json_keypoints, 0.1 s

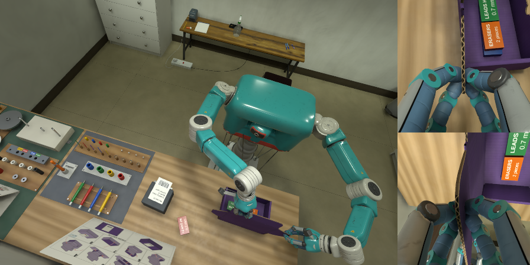R 578 -13 265, 22 26 -94, -71 70 2, 3, tips 0 -7 123, 9 0 122, 0 9 123, -7 0 122. L 576 199 178, -2 -70 -71, -73 -48 49, 1, tips 0 7 122, 8 0 123, 0 -8 122, -7 0 122. Base. Camera 793 -191 1077, -51 -11 -85, -34 94 8
{"right": {"points": [551.6, -43.5, 377.5, 586.7, -20.7, 264.5, 570.2, -4.6, 265.0], "thumb": [0.0, -7.0, 122.6], "index": [8.5, 0.0, 122.2], "middle": [0.0, 9.5, 122.7], "ring": [-6.7, 0.0, 122.2]}, "left": {"points": [578.7, 283.2, 263.6, 568.9, 194.0, 183.3, 584.0, 204.0, 173.1], "thumb": [0.0, 6.6, 122.1], "index": [7.8, 0.0, 122.7], "middle": [0.0, -7.6, 122.4], "ring": [-7.3, 0.0, 122.1]}, "base": [0.0, 0.0, 0.000]}

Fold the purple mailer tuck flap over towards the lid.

{"right": {"points": [548.7, -44.2, 377.0, 584.8, -20.0, 264.6, 570.5, -6.0, 264.8], "thumb": [0.0, 16.9, 104.6], "index": [-23.5, 1.0, 94.2], "middle": [0.0, -23.5, 92.7], "ring": [24.3, 1.0, 94.2]}, "left": {"points": [578.6, 283.7, 263.4, 568.7, 194.7, 182.8, 583.2, 204.3, 172.9], "thumb": [0.0, -15.7, 105.0], "index": [-25.4, 0.0, 93.1], "middle": [0.0, 23.7, 94.0], "ring": [25.0, 0.0, 93.4]}, "base": [-0.1, 0.0, 0.000]}
